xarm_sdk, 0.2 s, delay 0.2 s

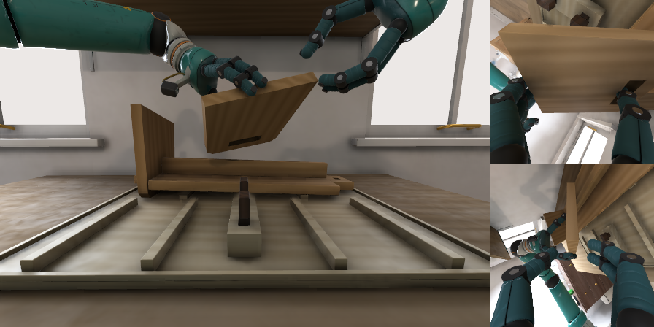R 508 -113 239, 39 75 -53, -43 -36 -83, 45, tips 0 -31 146, 12 31 146, -12 31 146. L 557 -2 177, -26 -72 -64, 85 15 -51, 125, tips 0 75 145, 12 -66 147, -12 -67 147. Base. Head 0 8. Camera 184 0 136, 99 0 -14, 0 -100 0
right.set_servo_cartesian([507.6, -112.5, 238.9, -122.7, 10.3, -34.2])
right.set_gripper_position(302)
right.move_thumb(0.0, -31.3, 145.8)
right.move_index(11.5, 30.6, 146.4)
right.move_middle(-11.5, 30.7, 146.2)
left.set_servo_cartesian([557.4, -1.8, 177.0, -141.8, 35.1, 124.1])
left.set_gripper_position(840)
left.move_thumb(0.0, 75.5, 145.1)
left.move_index(11.5, -65.6, 146.8)
left.move_middle(-11.5, -67.0, 146.9)
base.move(0.0, 0.0, 0.0)
head.move(0.0, 8.0)

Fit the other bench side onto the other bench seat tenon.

right.set_servo_cartesian([532.2, -68.7, 208.2, -122.0, 11.0, -36.7])
right.set_gripper_position(230)
right.move_thumb(0.0, -23.4, 144.2)
right.move_index(11.5, 24.7, 145.9)
right.move_middle(-11.5, 25.0, 145.8)
left.set_servo_cartesian([557.7, -1.4, 177.5, -141.8, 35.2, 124.1])
left.set_gripper_position(739)
left.move_thumb(0.0, 46.4, 152.1)
left.move_index(11.5, -41.7, 149.8)
left.move_middle(-11.5, -43.4, 149.9)
base.move(-0.1, 0.1, 0.0)
